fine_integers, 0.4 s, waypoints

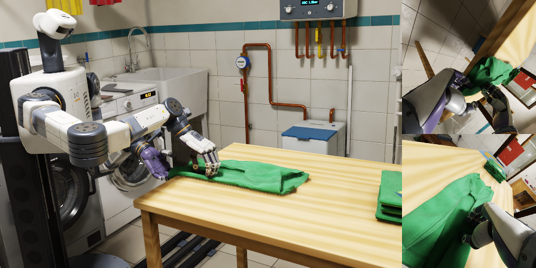R 581 -201 818, 0 -1 -100, 96 -29 1, 28, tips 15 25 124, 21 68 125, 3 69 125, -13 69 121, -28 71 109. L 474 -133 826, 66 -70 27, -34 5 94, 38, tips 15 -20 124, 21 -73 125, 4 -74 125, -12 -74 122, -27 -76 109. Base. Camera 704 -1453 1314, -10 95 -28, 99 8 -7
58079,-20086,81832,25218,18624,5,2827,1484,2530,12406,2103,6850,12510,334,6864,12517,-1259,6890,12100,-2772,7107,10916,47376,-13345,82592,12922,3605,8300,3807,1502,-2032,12421,2128,-7326,12523,435,-7352,12493,-1222,-7357,12174,-2720,-7616,10900,0,0,0

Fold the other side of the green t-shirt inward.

58077,-20106,81746,25224,18631,-7,2860,1581,2536,12401,2099,6788,12450,426,6868,12516,-1260,6895,12167,-2769,7108,10919,47350,-13104,82764,12923,3606,8300,3794,1492,-2045,12421,2127,-7319,12526,416,-7337,12550,-1219,-7364,12170,-2781,-7558,10916,-1,2,-2
